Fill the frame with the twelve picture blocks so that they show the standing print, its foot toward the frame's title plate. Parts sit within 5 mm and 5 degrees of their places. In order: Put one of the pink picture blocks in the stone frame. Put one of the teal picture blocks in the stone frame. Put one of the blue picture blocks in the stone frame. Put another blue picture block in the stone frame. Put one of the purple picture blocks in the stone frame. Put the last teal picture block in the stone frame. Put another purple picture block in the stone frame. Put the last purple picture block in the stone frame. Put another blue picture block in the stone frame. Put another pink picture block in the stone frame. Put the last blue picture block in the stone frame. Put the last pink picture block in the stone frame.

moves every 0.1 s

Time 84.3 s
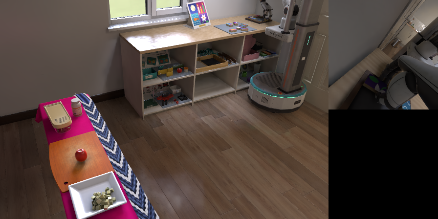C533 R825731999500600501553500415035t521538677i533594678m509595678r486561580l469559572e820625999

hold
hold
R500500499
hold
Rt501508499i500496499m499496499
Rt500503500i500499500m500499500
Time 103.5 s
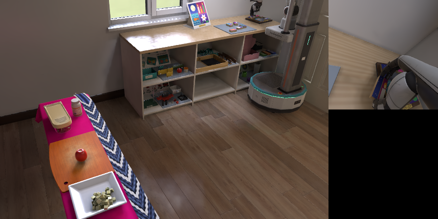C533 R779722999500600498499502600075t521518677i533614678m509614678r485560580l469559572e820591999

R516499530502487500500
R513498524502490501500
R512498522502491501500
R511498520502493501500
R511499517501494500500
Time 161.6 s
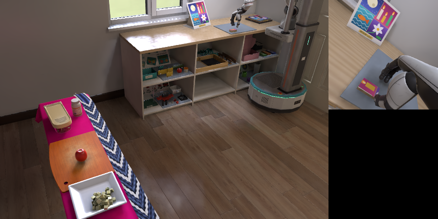C533 R702724999500600501456500590050t522531677i534602678m509602678r486557594l470555585e801593999

R485507487
R494502495
hold
hold
hold
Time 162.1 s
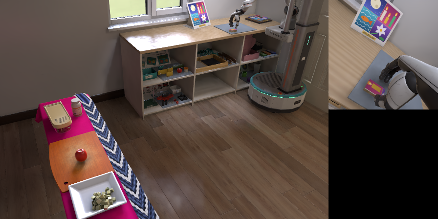C533 R699725999500600500456500590050t522531677i534602678m509602678r486557594l470555585e798594999

hold
hold
R502499501
hold
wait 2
R501506500
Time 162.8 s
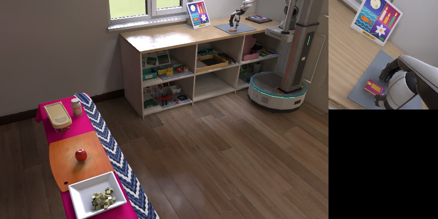C533 R700725999500600500456500590050t522531677i534602678m509602678r486557594l470555585e798594999

R501512500
R501516500
R501515500
R502512500
R501507500
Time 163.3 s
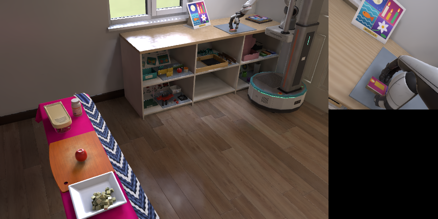C533 R700733999500600500456500590050t522531677i534602678m509602678r486557594l470555585e793596999

R501503500
R501500500
hold
hold
Rt500505500i500494500m500495500
hold
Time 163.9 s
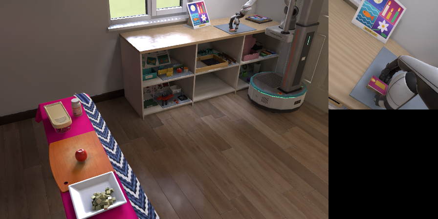C533 R700734999500600500456500590045t522533677i534599678m509600678r486557594l470555585e792597999

Rt500505500i500494500m500495500
Rt500504500i500494500m500495500
Rt500504500i500494500m500495500
Rt500499500i500499500m500495500
Rt500503499i500497499m500500499
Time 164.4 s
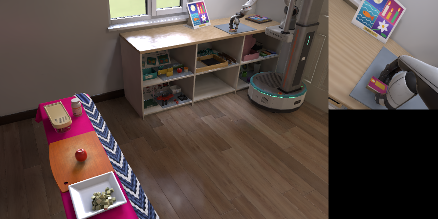C533 R700733999500600500456500590037t522536677i534593679m509594678r486557594l470555585e792597999

Rt500507499i499496499m500499499r500500498l500500498
Rt501512498i499495499m500498499r500500496l501500496
Ri499494499m500496499r500500496
R501496500t501511498m500495499r500500496l501501496
R501490500i499493498r500500496l501501496
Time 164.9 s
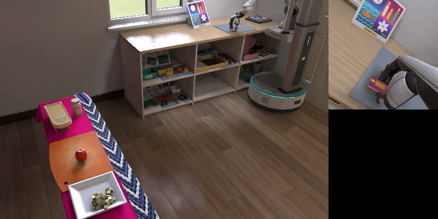C533 R700733999500600500456500590035t521537677i534593679m509594678r486557589l470556580e793596999

R501483500r500500496
R501478500r500501496l500501497
R505481505500502500500r500501496l500501497
R512490513500505499500
R521496523500508500500r499501497l500501497
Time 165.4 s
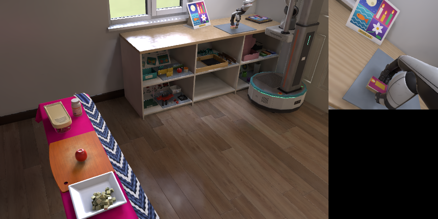C533 R703725999500600500461500592035t521537677i533593678m509594678r486558583l470558575e799594999

R529496533500511500500
R535494540500513500500r499502498l500501498
R539494544500514500500
R541495545501515500500
R542495546501516499500r500502498l500501500
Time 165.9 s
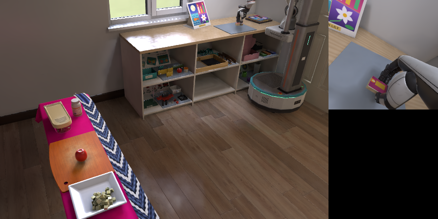C533 R724722999499600499486500599035t521537677i533593678m509594678r486560580l469559572e808591999

R541495546501516499500
R540496545501515499500
R541497546501515499500
R542497546501516499500
R542497546501516499500
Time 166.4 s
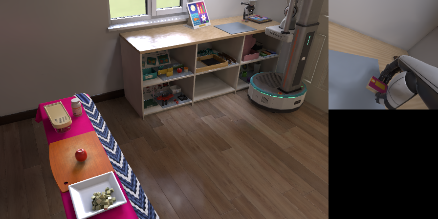C533 R746721999499600499515502599035t521537677i533593678m509594678r486561579l469560572e813590999

R541497546502516499500
R541498546502516499500
R541499546501516499500
R541500547501516499500
R540501545502515499500
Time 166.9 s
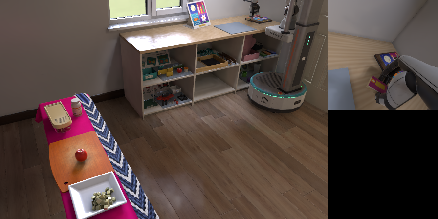C533 R769721999499600498543502590035t521537677i533593678m509594678r486561579l469560572e814591999

R541501546502515499500
R541501546502516499500
R541502546502516499500
R541503546501515499500
R541504546501515499500
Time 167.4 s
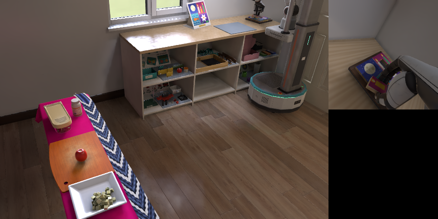C533 R789722999498600498565502576035t521537677i533593678m509594678r486561579l469560572e814596999

R541504546502516498500
R538503542502515499500
R534503538502513499500t502511498
R528503531502510499500
R521502523501508499500
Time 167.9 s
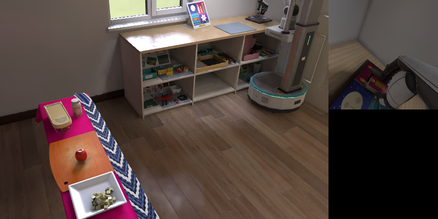C533 R810724999499600499583502555035t522537677i533593678m509593678r486561579l469560572e815605999

R514500515501505499500
hold
R501499501
hold
hold
hold
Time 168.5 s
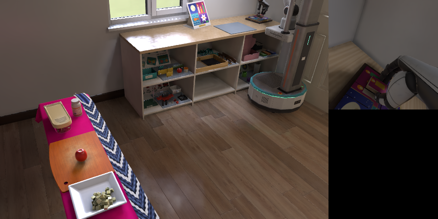C533 R813725999500600500585500553035t522537677i533593678m509593678r486561579l469560572e815607999

hold
R499499498
hold
hold
hold
R502500500500501500500
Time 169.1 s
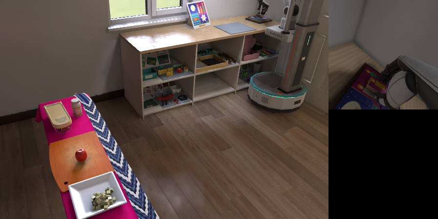C533 R812725999500600500585500553035t522537677i533593678m509593678r486561579l469560572e815607999

R502501500
R502501500
hold
hold
hold
R499499498502500496500
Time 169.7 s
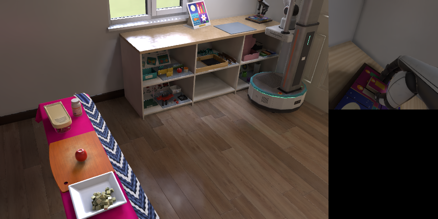C533 R813725999500600500585500552035t522537677i533593678m509593678r486561579l469560572e815608999

R498499498504501493500
R497500498505500492500
R498502497504500493500
R499504497
R499504499501500499500
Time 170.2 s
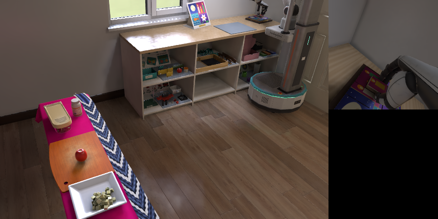C533 R812726999511599506585487551035t522537677i533593678m509593678r486561579l469560572e812609999

R500502499
R499500498499500501500
R501499499498500503500
R503500501496500506500
R505502502495500508500
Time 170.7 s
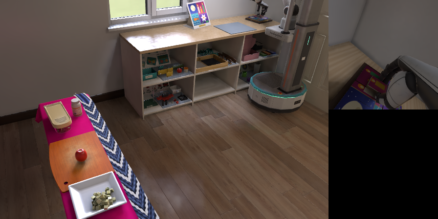C533 R812727999507600503585492552035t522537677i533593678m509593678r486561579l469560572e813609999

R504502502496500508500
hold
hold
R500499499
hold
Rt501508498i500496499m500497499
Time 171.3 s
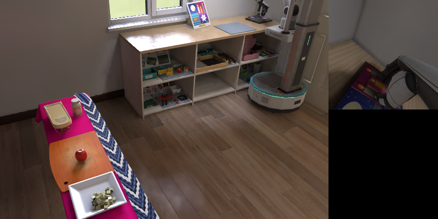C533 R813728999500600500586500552035t522537677i533593678m509593678r486561579l469560572e815609999

R501499499t500503500i500499500m500499500
R501499499501500501500t500499500i500501500m500501500
Rt500499500m500501500
R500499499499500500500t500498500i500502500m500502500
R500499499499500499500t500498500i500503500m500503500
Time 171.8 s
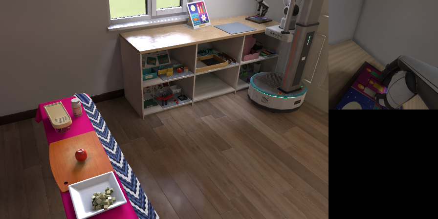C533 R813728999499600500586501552038t522535677i534594678m509595678r486561579l469560572e815609999

Rt500495500i500507500m500506500r500499502l500499502
R501498499i500507500m500506500r500497509l501497507
R501497499r500498506l501498505
R501494500r500496506l501498507
R501490499r500497505l500500504
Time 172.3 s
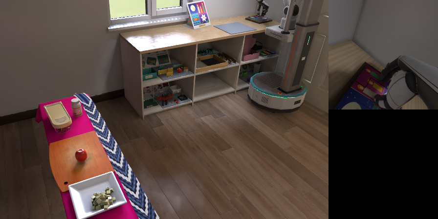C533 R813727999500600500586500552051t522530677i534602679m509602678r486558587l469557579e815608999

R502484493500502500500l500500502
R505478486500504500500r500500503l501500502
R508469478500505500500r500501502l501500502
R510462471500507500500r500501502
R511462469500508500500r500501502l500499502
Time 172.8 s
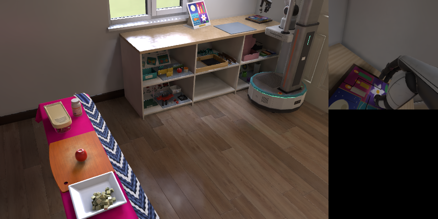C533 R817711999500600501590500543051t522530677i534603679m509602678r486556593l470557583e818600999

R511468470499508500500t500501500
R510475473498507500500
R507483479498506499500
R504491489l501500500
hold
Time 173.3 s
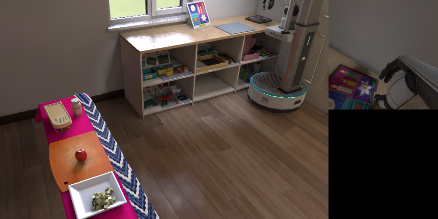C533 R820701999500600500594500534050t522531677i534603679m509602678r486557594l470556585e822594999

R501500499499500500500
hold
hold
hold
hold
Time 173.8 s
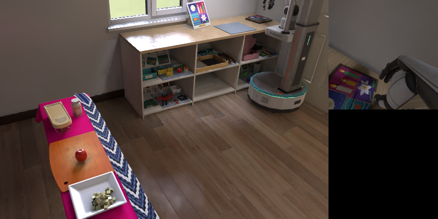C533 R820701999500600500594500534050t522531677i534603679m509602678r486557594l470556585e822594999

hold
hold
hold
hold
hold
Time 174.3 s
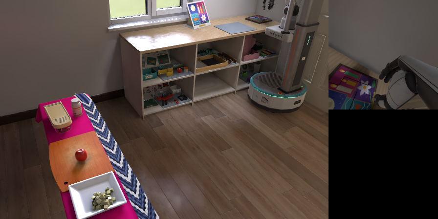C533 R820701999500600500594500534050t522531677i534603679m509602678r486557594l470556585e822594999

done
